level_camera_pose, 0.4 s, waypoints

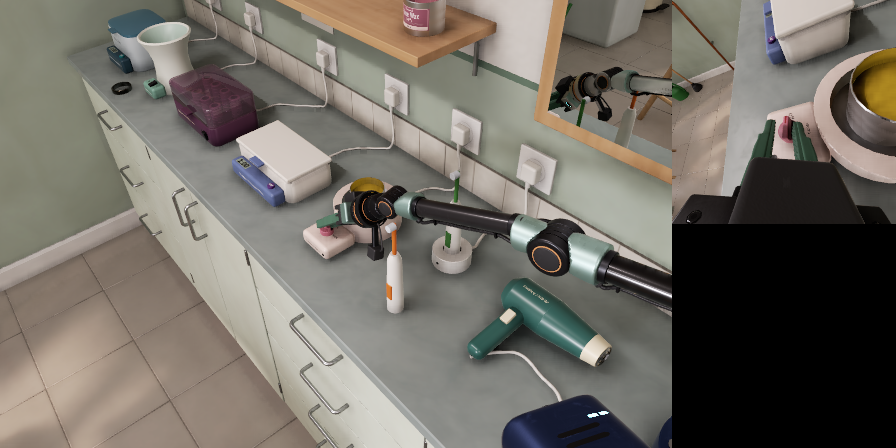R -81 805 914, -56 64 53, 83 39 40, 20. Camera 870, -5 66 75, 100 8 0
R480701479444564553583539540020

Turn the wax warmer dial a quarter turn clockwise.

R480702478444565552583539540006
